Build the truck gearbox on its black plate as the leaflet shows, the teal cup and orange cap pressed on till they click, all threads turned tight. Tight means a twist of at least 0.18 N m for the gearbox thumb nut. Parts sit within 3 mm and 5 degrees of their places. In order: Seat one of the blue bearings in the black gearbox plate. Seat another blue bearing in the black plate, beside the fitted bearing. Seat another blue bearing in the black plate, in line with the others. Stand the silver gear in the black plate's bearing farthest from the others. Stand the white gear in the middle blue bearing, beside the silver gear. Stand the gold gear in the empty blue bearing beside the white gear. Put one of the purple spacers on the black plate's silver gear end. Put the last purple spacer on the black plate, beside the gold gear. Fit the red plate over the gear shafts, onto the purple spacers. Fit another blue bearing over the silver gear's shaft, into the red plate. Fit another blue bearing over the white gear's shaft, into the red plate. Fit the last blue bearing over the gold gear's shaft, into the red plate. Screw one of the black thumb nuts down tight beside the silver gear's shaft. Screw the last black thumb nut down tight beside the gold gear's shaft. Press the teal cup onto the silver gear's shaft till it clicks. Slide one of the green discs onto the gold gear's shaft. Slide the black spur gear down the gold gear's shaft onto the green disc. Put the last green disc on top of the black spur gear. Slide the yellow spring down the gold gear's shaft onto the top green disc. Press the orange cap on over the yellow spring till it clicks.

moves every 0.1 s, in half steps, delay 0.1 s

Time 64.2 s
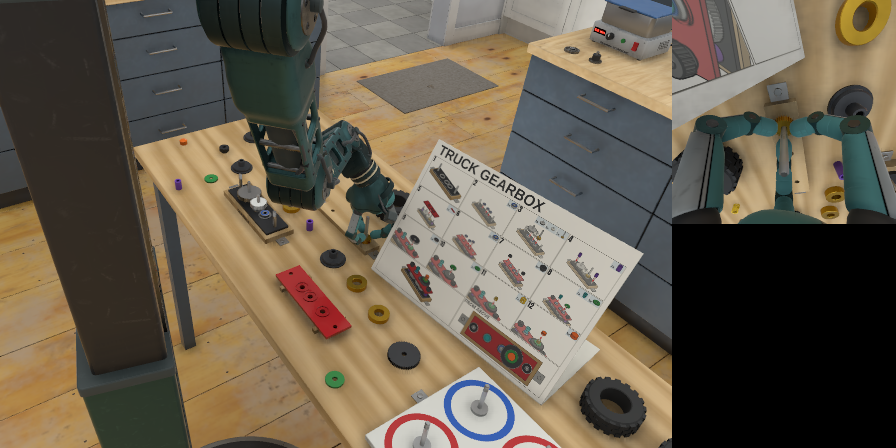C539 R528707488500600500401500512017t500483637i514508636m486508637e494630429

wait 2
Rt500506500i496498501m504497500
hold
Rt500506500i496498500m505497500
Rt500505500i495497500m505497500
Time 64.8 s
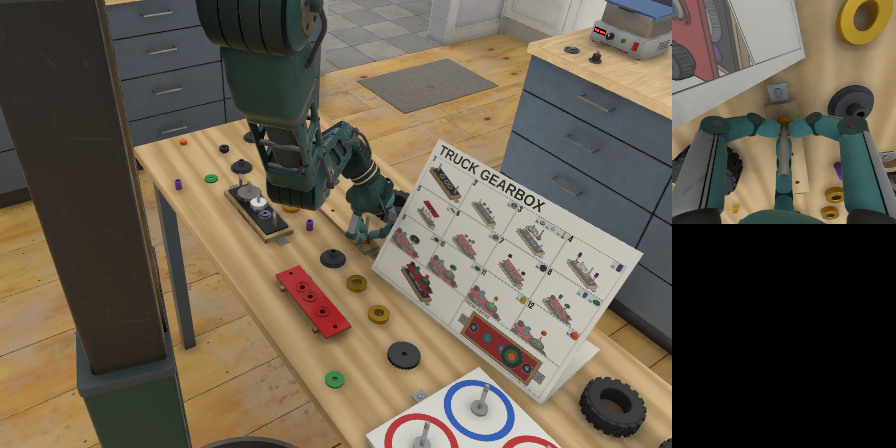C539 R528707488500600500401500512009t500488637i511507637m489506637e494630429

Rt500505500i495497500m505497500
Rt500501498i498499498m502499498
Rt500504495i493496493m507496493
Rt500508492i489494489m511494489
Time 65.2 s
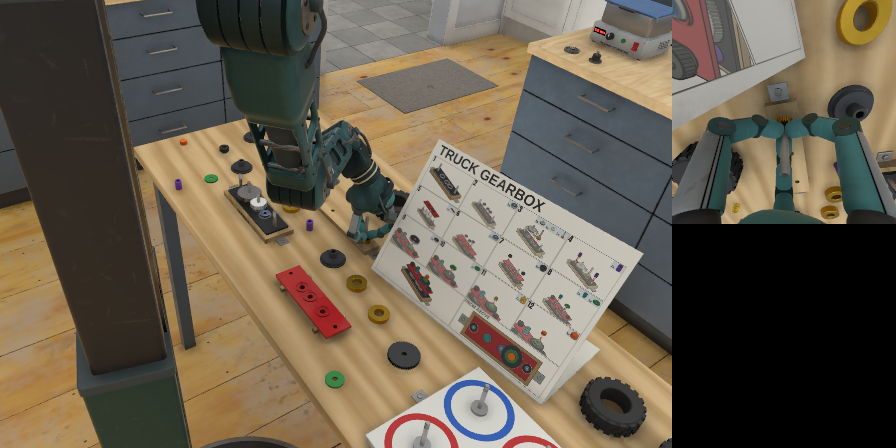C539 R528707488500600500401500512004t500490638i509505638m491505638e494630429

R500494500t500509493i488493490m512493490
R500482500
R494470500500498500500
R486460503500494500500
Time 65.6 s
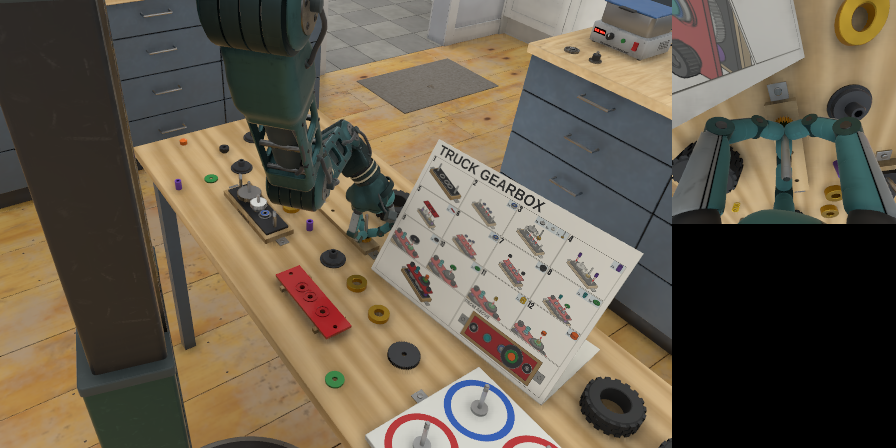C539 R528706488500600500401500512003t500491635i509505636m492505636e494630429

R470460509500488500500t500508495
R453468516500482500500
R433474521500474500500
R419476523498468500500
